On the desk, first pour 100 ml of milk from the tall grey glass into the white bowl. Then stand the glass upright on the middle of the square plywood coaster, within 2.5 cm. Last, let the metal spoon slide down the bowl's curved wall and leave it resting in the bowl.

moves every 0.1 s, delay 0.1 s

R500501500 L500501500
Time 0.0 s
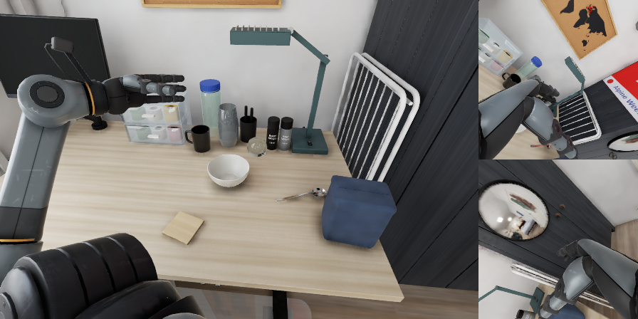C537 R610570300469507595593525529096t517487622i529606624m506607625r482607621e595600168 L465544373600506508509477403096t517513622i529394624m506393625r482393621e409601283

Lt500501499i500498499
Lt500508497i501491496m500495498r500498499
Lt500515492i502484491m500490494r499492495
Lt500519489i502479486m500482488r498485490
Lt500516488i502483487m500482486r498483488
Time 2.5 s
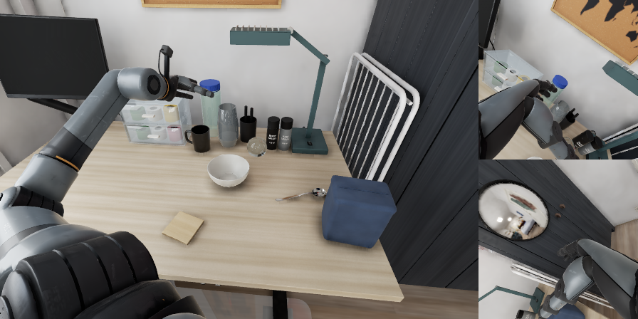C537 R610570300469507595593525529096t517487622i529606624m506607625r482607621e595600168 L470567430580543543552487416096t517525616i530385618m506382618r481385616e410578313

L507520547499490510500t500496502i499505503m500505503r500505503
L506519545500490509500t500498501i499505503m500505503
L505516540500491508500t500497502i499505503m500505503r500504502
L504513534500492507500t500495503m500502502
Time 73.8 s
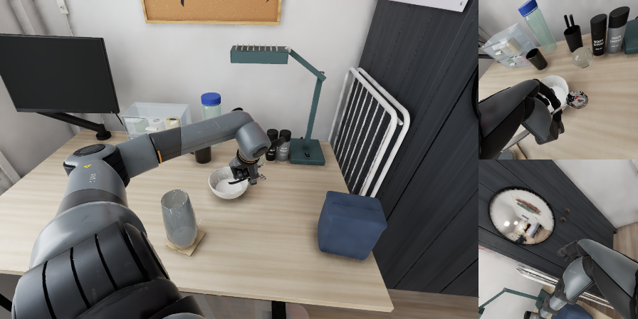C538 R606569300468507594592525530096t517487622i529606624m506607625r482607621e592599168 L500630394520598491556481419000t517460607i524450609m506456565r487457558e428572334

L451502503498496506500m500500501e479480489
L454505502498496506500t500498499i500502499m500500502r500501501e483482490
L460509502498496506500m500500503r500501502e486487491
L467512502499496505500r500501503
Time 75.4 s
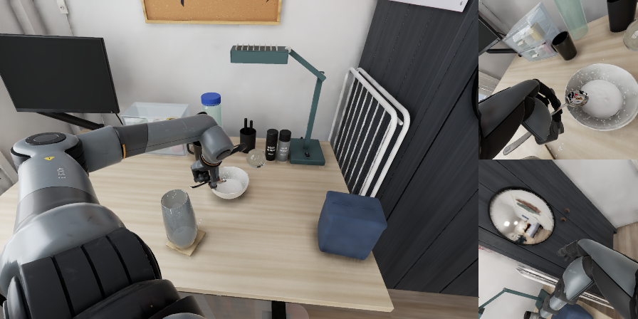C538 R606569300468507594592525529096t517487622i529606624m506607625r482607621e592599168 L469636395507599488566486426000t517460607i524449609m506456569r487459561e416562327

hold
hold
L501501500499500501500
L502502500497500502500
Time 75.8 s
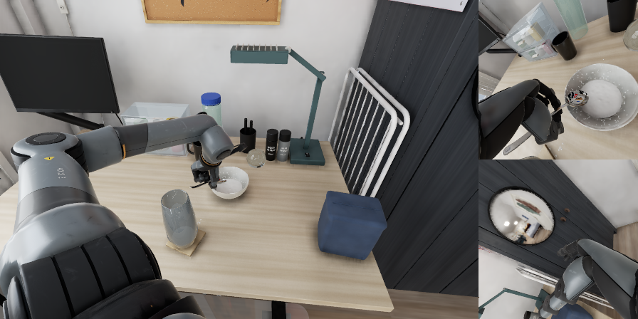C538 R606569300468507594592525529096t517487622i529606624m506607625r482607621e592599168 L469636395507599488566486426000t517460607i524449609m506456569r487459561e416562327

L503504500493500505500
L503506500491500507500
L504507499489501508500
L503507498489501508500
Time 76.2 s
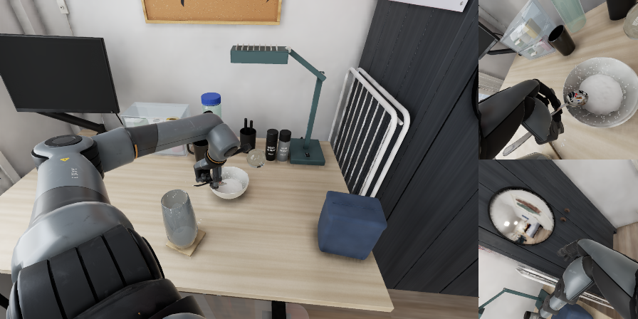C538 R606569300468507594592525529096t517487622i529606624m506607625r482607621e592599168 L470637394499597477567483428000t517460607i524449609m506456569r487459561e420565330

L503507496490501507500
L502508496491500506500
L501507497494500505500
L500504498497500503500
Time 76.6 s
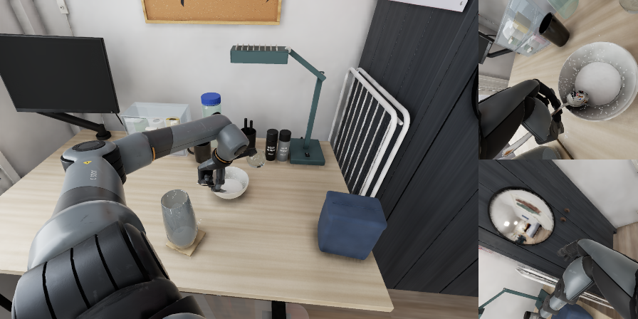C538 R606569300468507594592525529096t517487622i529606624m506607625r482607621e592599168 L471640393490592463569480430000t517460607i524450609m506456569r487459561e427570334

L500502499
L500501499499500500500r500500501
L500501500
Lt501497499i500503498m500500499r500500499
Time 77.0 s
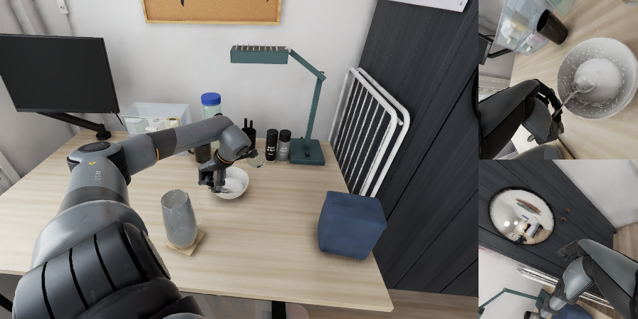C538 R606569300468507594592525530096t517487622i529606624m506607625r482607621e592599168 L471641392488591461569479431000t517460607i524450609m506456569r487459561e429571335

Lm500500498
Lm500500498r500499498
Lt501496498i500504498m500500498r500499498
Lm500500498r500499498
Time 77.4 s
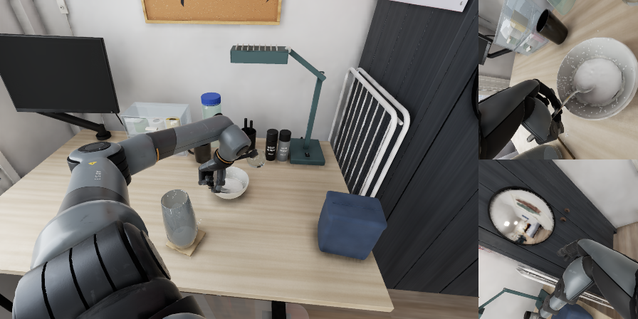C538 R606569300468507594592525529096t517487622i529606624m506607625r482607621e592599168 L471641392489591461569479431000t517460607i524450609m506456567r487458559e429571335

Lm500500498
Lr500500499
Lm500500499r500500499
hold
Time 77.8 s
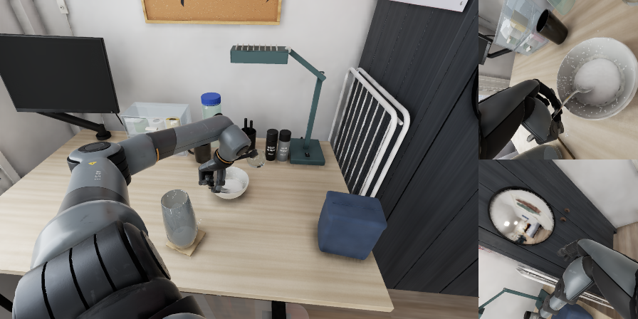C538 R606569300468507594592525529096t517487622i529606624m506607625r482607621e592599168 L471641392489591461569479431000t517460607i524450609m506456565r487458558e429571335

Lm500499499
hold
hold
hold
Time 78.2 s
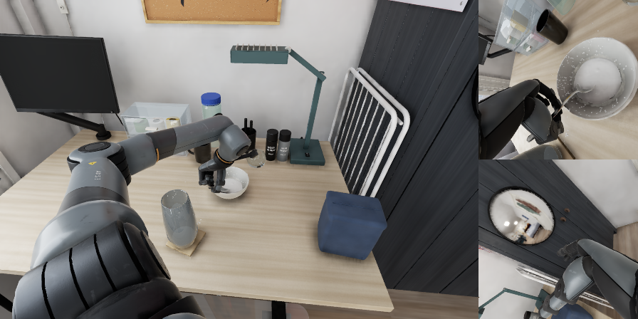C538 R606569300468507594592525529096t517487622i529606624m506607625r482607621e592599168 L471641392489591461569479431000t517460607i524450609m506455564r486458557e429571335

hold
hold
hold
hold
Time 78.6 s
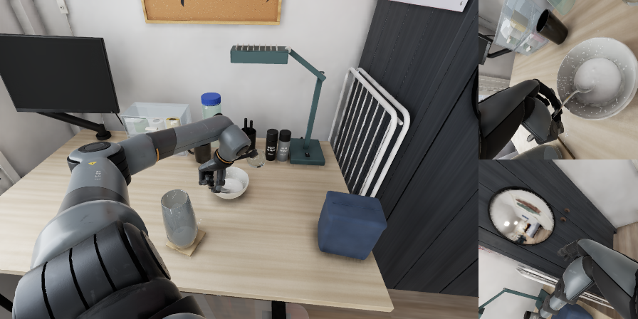C538 R606569300468507594592525529096t517487622i529606624m506607625r482607621e592599168 L471641392489591461569479431000t517460607i524450609m506455564r486458557e429571335

hold
hold
hold
hold
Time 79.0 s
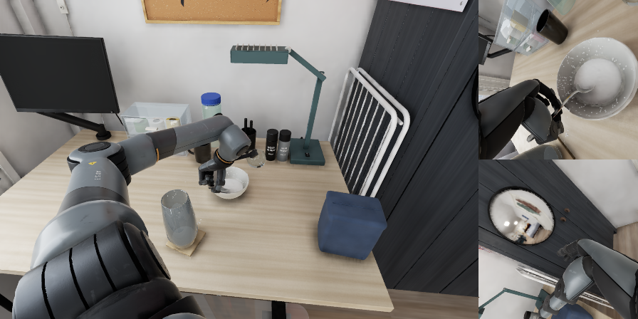C538 R606569300468507594592525529096t517487622i529606624m506607625r482607621e592599168 L471641392489591461569479431000t517460607i524450609m506455564r486458557e429571335

hold
hold
hold
hold
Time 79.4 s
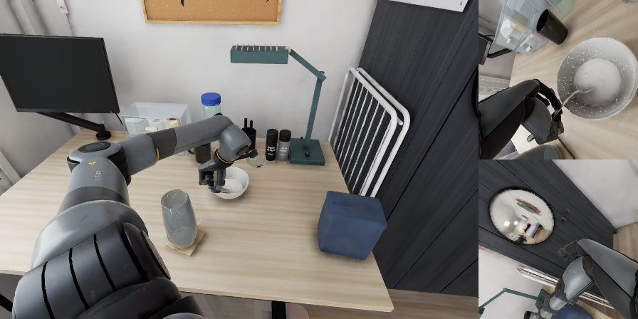C538 R606569300468507594592525529096t517487622i529606624m506607625r482607621e592599168 L471641392489591461569479431000t517460607i524450609m506455564r486458557e429571335

hold
hold
hold
hold
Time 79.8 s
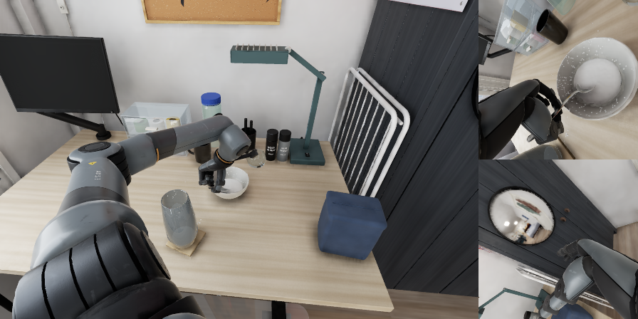C538 R606569300468507594592525529096t517487622i529606624m506607625r482607621e592599168 L471641392489591461569479431000t517460607i524450609m506455564r486458557e429571335

hold
hold
hold
hold
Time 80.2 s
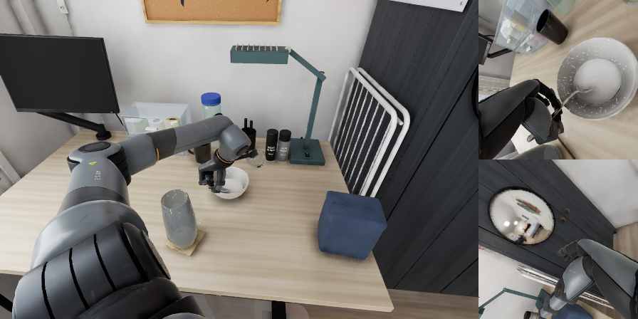C538 R606569300468507594592525529096t517487622i529606624m506607625r482607621e592599168 L471641392489591461569479431000t517460607i524450609m506455564r486458557e429571335

hold
hold
Lt501500499i500499499m500501502r500500502
Lt501507501i501490500m500502507r500501505
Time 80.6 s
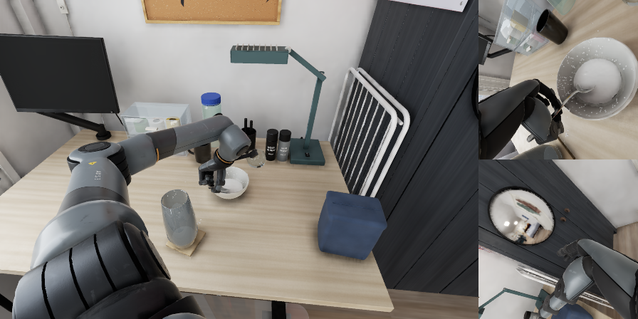C538 R606569300468507594592525529096t517487622i529606624m506607625r482607621e592599168 L471641392489591461569479431000t517460607i524450609m506455564r486458557e429571335

Lt500513501i501485501m500500507r500501505
Lt500512501i501487501m500501508r500501506
Lt500507500m500500505r500501505
Lr500501504
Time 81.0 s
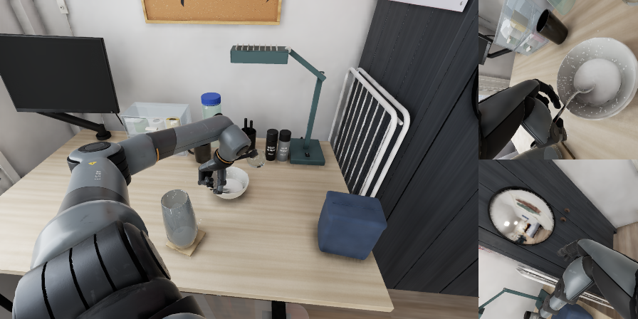C538 R606569300468507594592525529096t517487622i529606624m506607625r482607621e592599168 L471641392489591461569479431010t517472608i526435609m506456573r487459564e429571335

hold
Lm500500501
hold
hold
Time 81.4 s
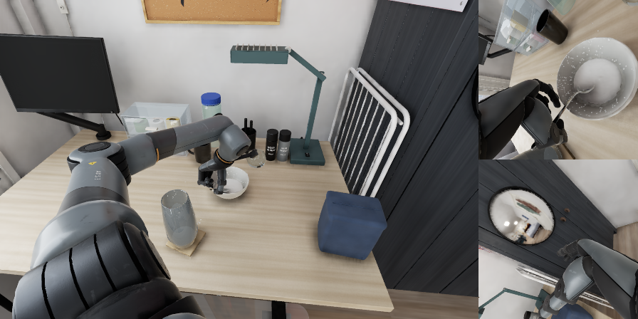C538 R606569300468507594592525529096t517487622i529606624m506607625r482607621e592599168 L471641392489591461569479431012t517473608i526434609m506456575r487460567e429571335

hold
hold
hold
hold
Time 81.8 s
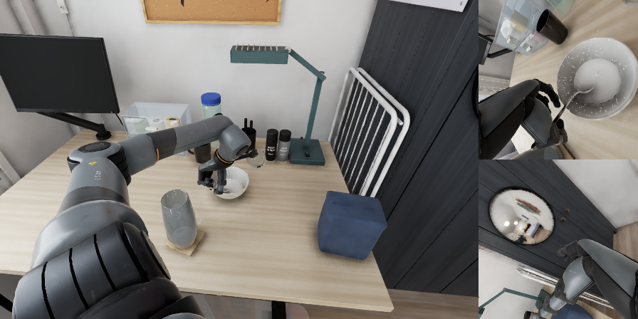C538 R606569300468507594592525529096t517487622i529606624m506607625r482607621e592599168 L471641392489591461569479431012t517473608i526434609m506456575r487460567e429571335

hold
hold
hold
hold
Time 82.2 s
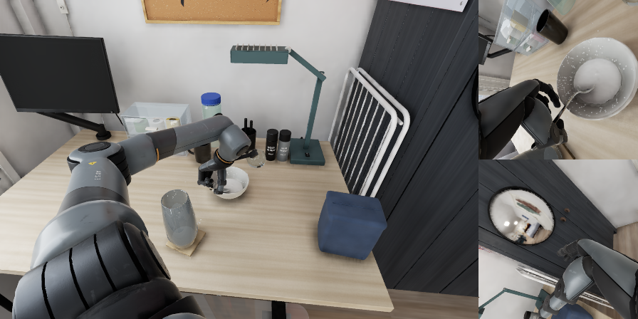C538 R606569300468507594592525529096t517487622i529606624m506607625r482607621e592599168 L471641392489591461569479431012t517473608i526434609m506456575r487460567e429571335

L498501500502498501500
L496500499503496502500
L493499499505494504500
L491498499507491505500
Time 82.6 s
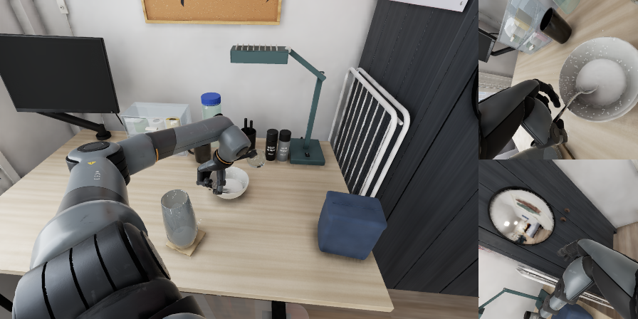C538 R606569300468507594592525529096t517487622i529606624m506607625r482607621e592599168 L469640392488592463572483433012t517473608i526434609m506456575r487460567e429571335

L490498499508490505500
L489499499508490505500
L489500499508490505500
L490500498508489506500
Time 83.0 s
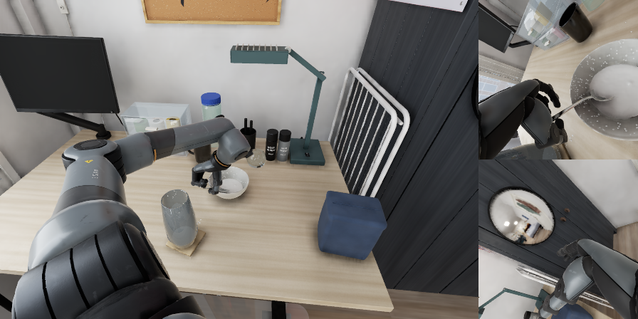C538 R606569300468507594592525529096t517487622i529606624m506607625r482607621e592599168 L465640392486595473582496443012t517473608i526434609m506456575r487460567e427570334

L492501497508489506500e502496502
L494503495507490505500e502496502
L496504493507491505500e502497502
L499505492506492504500e504497503
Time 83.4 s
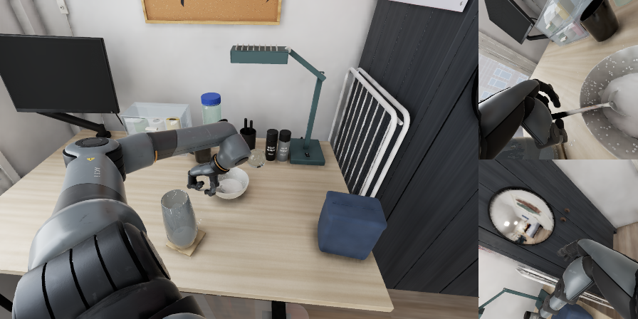C538 R606569300468507594592525529096t517487622i529606624m506607625r482607621e592599168 L462640391482597481590508457012t517473608i526434609m506456575r487460567e428569335

L502503494e504496503
L504500497501498501500e504496503
hold
hold
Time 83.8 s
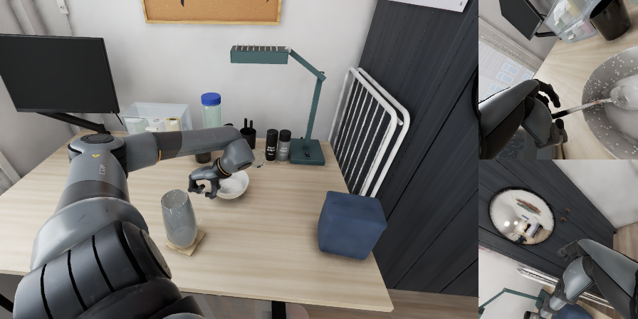C538 R606569300468507594592525529096t517487622i529606624m506607625r482607621e592599168 L463640389480597484592513463012t517473608i526434609m506456575r487460567e429567336

hold
hold
hold
hold
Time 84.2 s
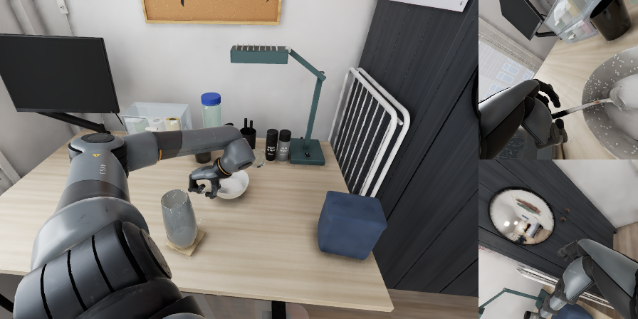C538 R606569300468507594592525529096t517487622i529606624m506607625r482607621e592599168 L462640389480597484592513463012t517473608i526434609m506456575r487460567e429567336

hold
hold
hold
hold
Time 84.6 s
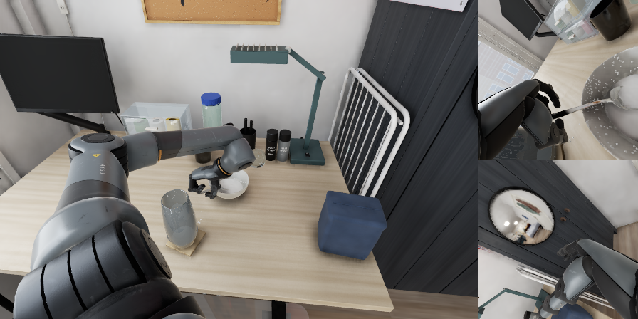C538 R606569300468507594592525529096t517487622i529606624m506607625r482607621e592599168 L462640389480597484592513463012t517473608i526434609m506456575r487460567e429567336

hold
hold
hold
hold
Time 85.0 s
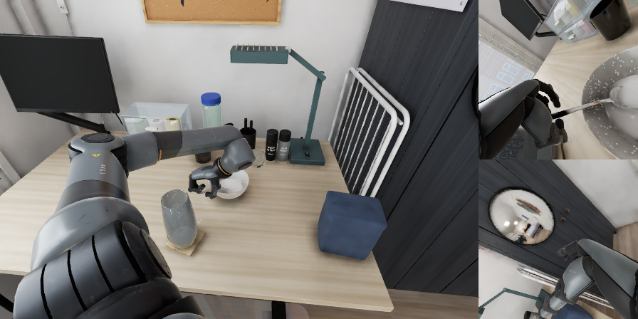C538 R606569300468507594592525529096t517487622i529606624m506607625r482607621e592599168 L462640389480597484592513463012t517473608i526434609m506456575r487460567e429567336

hold
hold
hold
hold
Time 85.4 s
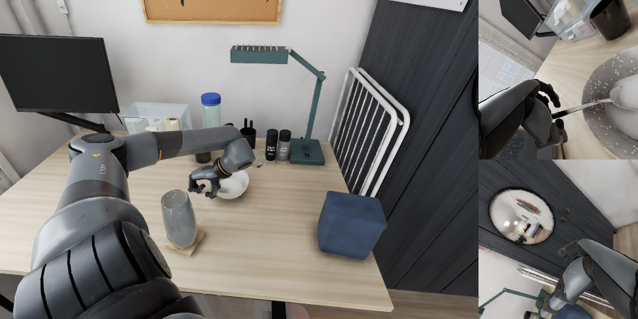C538 R606569300468507594592525529096t517487622i529606624m506607625r482607621e592599168 L462640389480597484592513463012t517473608i526434609m506456575r487460567e429567336

hold
hold
hold
hold
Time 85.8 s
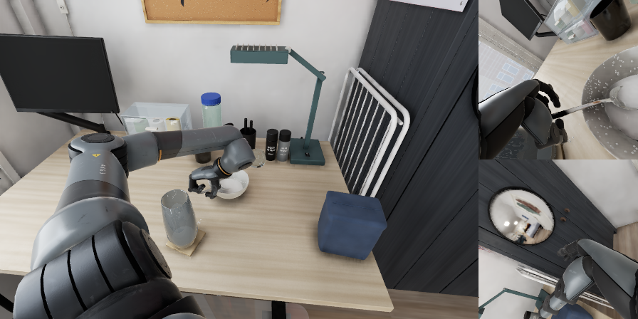C538 R606569300468507594592525529096t517487622i529606624m506607625r482607621e592599168 L462640389480597484592513463012t517473608i526434609m506456575r487460567e429567336

hold
hold
hold
hold
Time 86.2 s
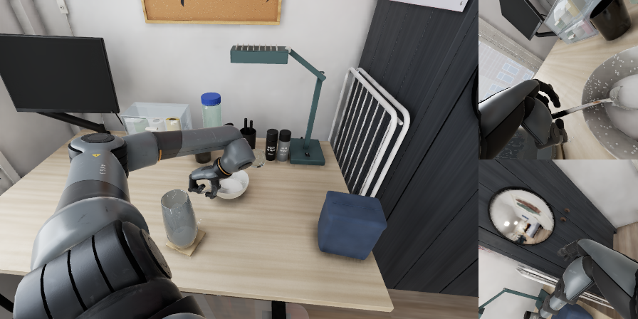C538 R606569300468507594592525529096t517487622i529606624m506607625r482607621e592599168 L462640389480597484592513463012t517473608i526434609m506456575r487460567e429567336

hold
hold
hold
hold
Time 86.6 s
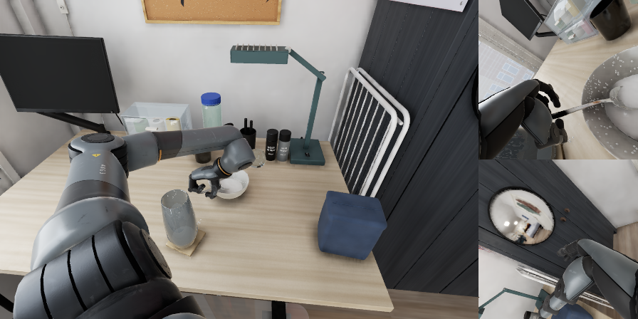C538 R606569300468507594592525529096t517487622i529606624m506607625r482607621e592599168 L462640389480597484592513463012t517473608i526434609m506456575r487460567e429567336

hold
hold
hold
hold
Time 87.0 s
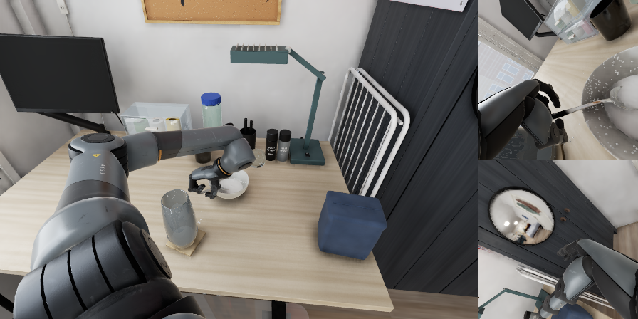C538 R606569300468507594592525529096t517487622i529606624m506607625r482607621e592599168 L462640389480597484592513463012t517473608i526434609m506456575r487460567e429567336

hold
hold
hold
hold
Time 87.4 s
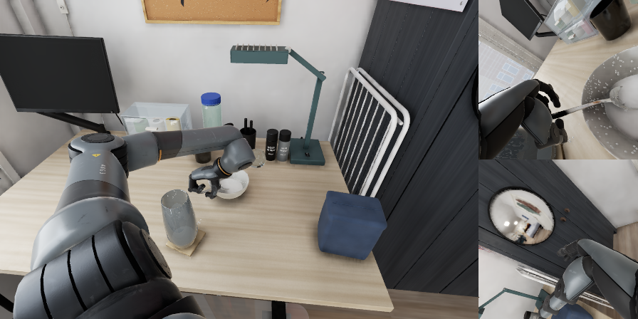C538 R606569300468507594592525529096t517487622i529606624m506607625r482607621e592599168 L462640389480597484592513463012t517473608i526434609m506456575r487460567e429567336

hold
hold
hold
hold
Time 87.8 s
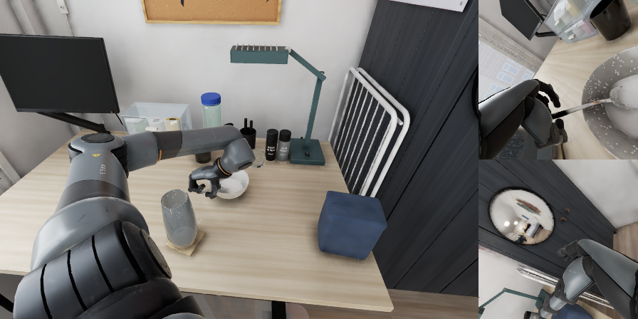C538 R606569300468507594592525529096t517487622i529606624m506607625r482607621e592599168 L462640389480597484592513463012t517473608i526434609m506456575r487460567e429567336

hold
hold
hold
hold
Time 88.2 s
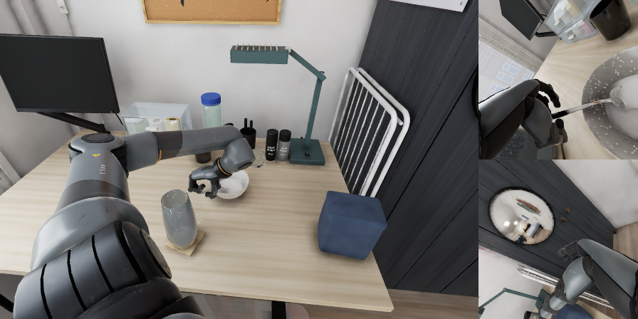C538 R606569300468507594592525529096t517487622i529606624m506607625r482607621e592599168 L462640389480597484592513463012t517473608i526434609m506456575r487460567e429567336

hold
hold
hold
hold
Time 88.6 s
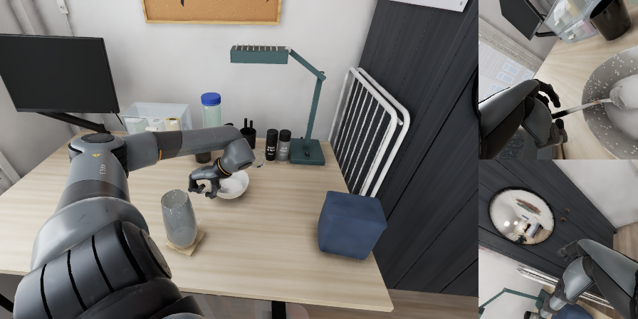C538 R606569300468507594592525529096t517487622i529606624m506607625r482607621e592599168 L462640389480597484592513463012t517473608i526434609m506456575r487460567e429567336

hold
hold
hold
hold
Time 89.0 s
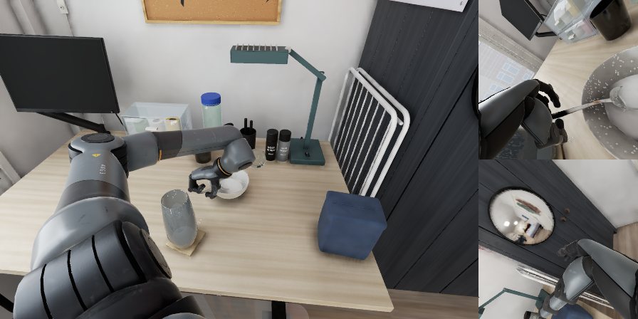C538 R606569300468507594592525529096t517487622i529606624m506607625r482607621e592599168 L462640389480597484592513463012t517473608i526434609m506456575r487460567e429567336

hold
hold
hold
hold
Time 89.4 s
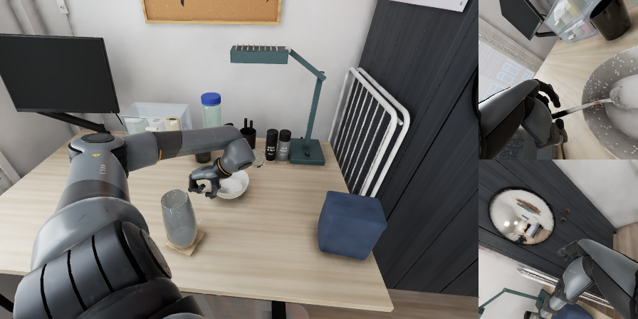C538 R606569300468507594592525529096t517487622i529606624m506607625r482607621e592599168 L462640389480597484592513463012t517473608i526434609m506456575r487460567e429567336

hold
hold
hold
hold
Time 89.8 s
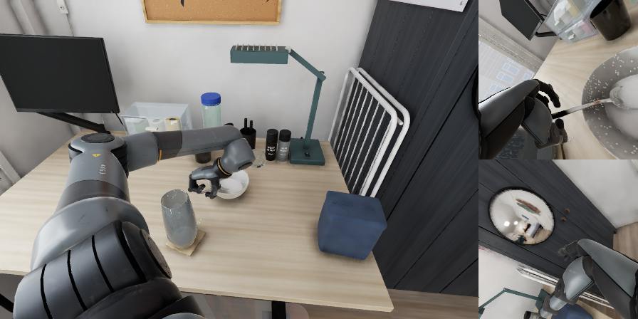C538 R606569300468507594592525529096t517487622i529606624m506607625r482607621e592599168 L462640389480597484592513463012t517473608i526434609m506456575r487460567e429567336

hold
hold
hold
L504501501
